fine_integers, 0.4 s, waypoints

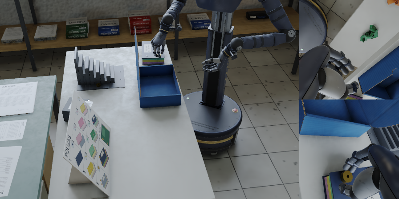R 296 -281 869, -1 -1 -100, 98 -21 -1, 27, tips 15 24 124, 24 65 126, 7 67 126, -10 43 56, -22 42 51. L 389 43 915, 33 -92 -21, 7 -20 98, 24, tips 15 -28 124, 21 -66 125, 4 -66 125, -12 -67 122, -28 -69 109. Base. Camera 2092 494 2046, -71 -34 -62, -42 91 -2
29577,-28106,86948,24463,19692,-155,2730,1540,2372,12440,2397,6515,12580,692,6689,12569,-1026,4268,5568,-2215,4221,5076,38912,4281,91550,17619,3034,2481,2375,1526,-2765,12394,2077,-6643,12511,393,-6636,12531,-1225,-6656,12185,-2793,-6918,10871,0,0,0

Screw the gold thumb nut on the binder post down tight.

29606,-28177,86888,14151,28101,-89,3387,1522,2160,12440,2421,7177,12579,644,7168,12513,-1014,4004,6330,-2146,3977,5732,38935,4175,91561,17631,3032,2486,2399,1538,-2742,12398,2074,-6649,12509,390,-6642,12528,-1223,-6662,12182,-2799,-6921,10869,0,-7,-2
